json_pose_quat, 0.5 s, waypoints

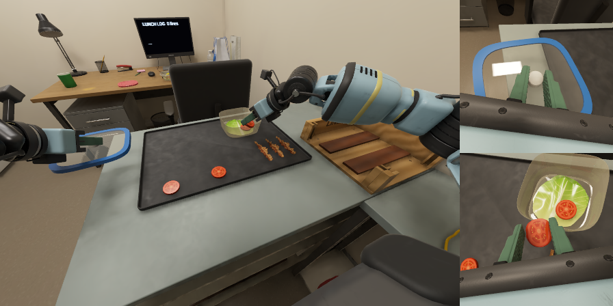R 678 -277 102, 62 32 -72, 45 -89 -1, 39. L 680 191 131, 74 -31 -59, -38 -92 0, 22. Base. Head -22 41. Camera 240 -31 374, 70 -28 -66, -37 -93 0
{"right": {"position": [0.678, -0.277, 0.102], "rotation": [0.093, -0.902, -0.211, -0.364], "gripper": 0.039}, "left": {"position": [0.680, 0.191, 0.131], "rotation": [0.089, 0.875, -0.173, 0.443], "gripper": 0.022}, "base": [0.000, 0.000, 0.000], "head": [-0.376, 0.717]}

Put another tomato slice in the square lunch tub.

{"right": {"position": [0.718, -0.286, 0.108], "rotation": [0.079, -0.915, -0.186, -0.350], "gripper": 0.038}, "left": {"position": [0.680, 0.190, 0.131], "gripper": 0.014}}
